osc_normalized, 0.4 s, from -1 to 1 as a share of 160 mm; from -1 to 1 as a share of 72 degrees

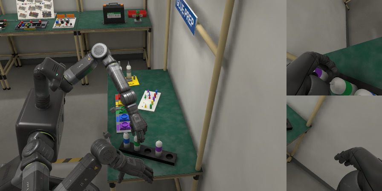R 451 -369 1022, 0 0 -100, 100 9 0, 96, tips 15 -12 123, 21 106 124, 4 106 125, -13 107 122, -28 104 102. L 489 3 865, 0 0 -100, -43 90 0, 49, tips 16 -14 124, 23 -79 125, 7 -78 126, -10 -40 66, -21 -39 60. Base. Camera 418 -1005 1898, 8 80 -60, 99 -11 0

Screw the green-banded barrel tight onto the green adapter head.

[0.000, 0.000, 0.000, 0.000, 0.000, 0.000, -1.00, 0.000, 0.000, 0.000, 0.000, 0.000, 0.000, 0.000, 0.000, 0.000, 0.000, 0.000, 0.000, 0.000, 0.000, 0.000, 0.002, 0.002, -0.068, 0.000, 0.000, 0.000, -0.02, 0.000, 0.000, 0.000, 0.000, 0.000, 0.000, 0.000, 0.000, 0.000, 0.000, 0.000, 0.000, 0.000, 0.000, 0.000, 0.000, 0.000, 0.000]
